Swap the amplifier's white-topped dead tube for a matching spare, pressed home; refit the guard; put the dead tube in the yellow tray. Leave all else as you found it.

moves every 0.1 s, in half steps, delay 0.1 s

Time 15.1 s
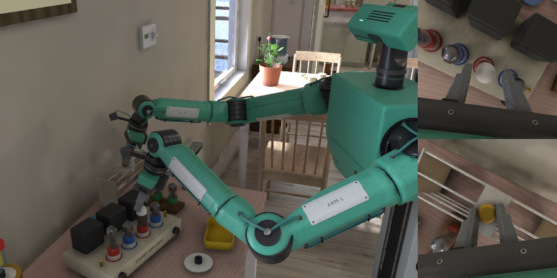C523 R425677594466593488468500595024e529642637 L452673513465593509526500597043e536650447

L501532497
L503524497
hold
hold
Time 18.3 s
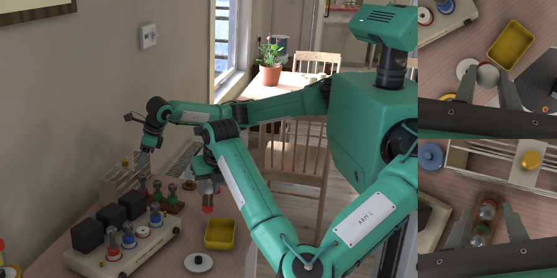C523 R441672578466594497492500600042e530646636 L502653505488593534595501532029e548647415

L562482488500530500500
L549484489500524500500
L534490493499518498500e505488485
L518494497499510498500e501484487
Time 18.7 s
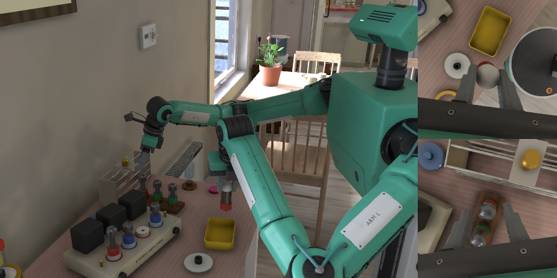C523 R441672577466594497492500600042e530646636 L513650502495593536599501512029e551644409

hold
hold
L502498499
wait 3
R501498497 L503498501
hold
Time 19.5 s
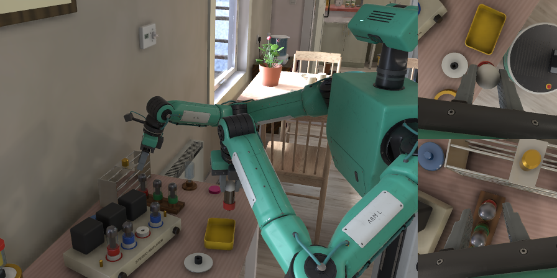C523 R441672577466594497492500600042e530646636 L515650502497593535600500509029e551642408

hold
hold
R505506496
R506516493
R507536495
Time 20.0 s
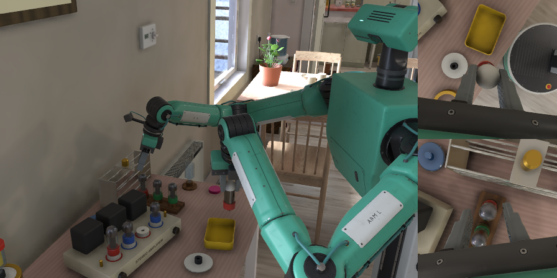C523 R441672577466594497493500600042e530646636 L515650502497593535600500509029e551642408

R503550497
R504550498
R502540499
R503532501
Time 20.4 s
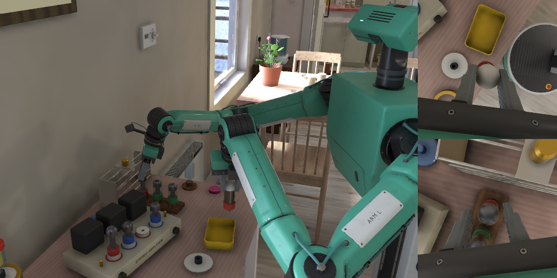C523 R442682576466594497492500600042e532650636 L515650502497593535600500509029e551642408

R502522499
R502510499
hold
hold
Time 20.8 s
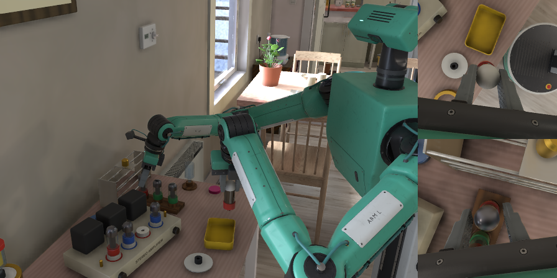C523 R442688576466594497492500600042e533652636 L515650502497593535600500509029e551642408

R504496498500500500460
R504496498500500500460
R502498499501500502470
hold
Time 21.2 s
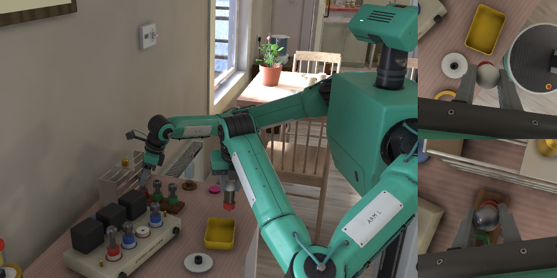C523 R442688576465594497492500600029e533652636 L515650502497593535600500509029e551642408

R503496501500500500500
R503486501
R502470499
R502452499
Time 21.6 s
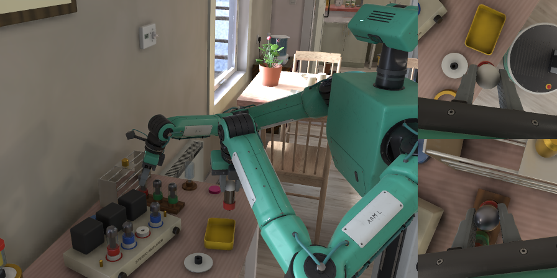C523 R442687576465594497492500600029e533652636 L515650502497593535600500509029e551642408

R503436497
R504418490
R506410478500498500500
R509424449
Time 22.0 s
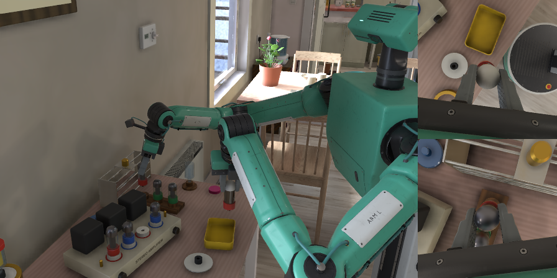C523 R442671575465594497492500600029e529645635 L515650503497593535600500509029e551642408

R514446419
R516462403e465494434
R518470400500498500500e467496429
R518474400e471496428 L502498499
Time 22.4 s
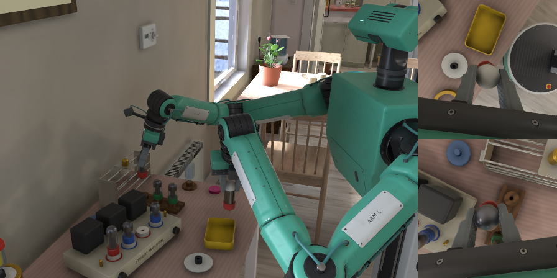C523 R445661560465594497492500600029e523642626 L515650502497593535600500509029e551642408

R518472402
R518474402
R519474399500498500500
R519474399e475470428
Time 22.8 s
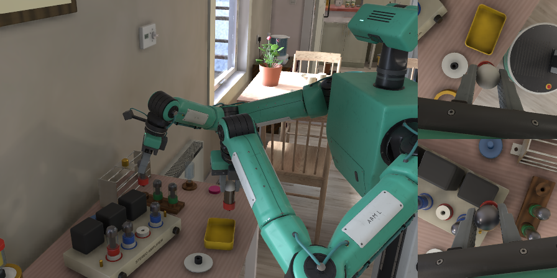C523 R450655536465594497491500600029e517639607 L515650502497593535600500509029e551642408

R519478399e477462432
R519496404497498499500
R516520412
R512550439500498500500
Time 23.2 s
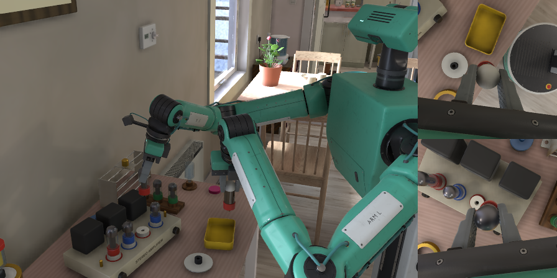C523 R453652517466594496490500599029e514635596 L515650502497593536600500509029e551642408

R509566468
R504556490
R502534499
R503516501
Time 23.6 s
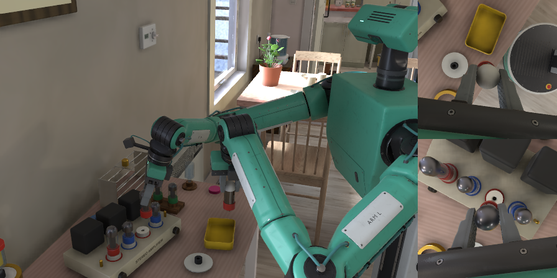C523 R455665508466594496489500599029e515640590 L514650502497593536600500509029e551642408

hold
hold
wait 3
R502496504
R502496506
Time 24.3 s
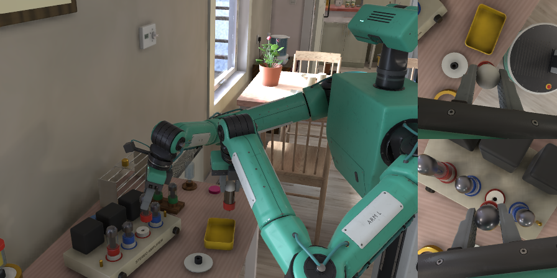C523 R455667507466594496489500599029e515641590 L515650502497593536600500509029e551642408

hold
hold
hold
R497506503
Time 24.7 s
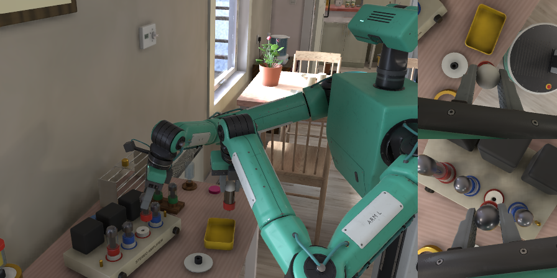C523 R455666508466594496489500599029e515641590 L515650502497593536600500509029e551642408

R492516507
R487528512
R486534512498500501500
R490532508
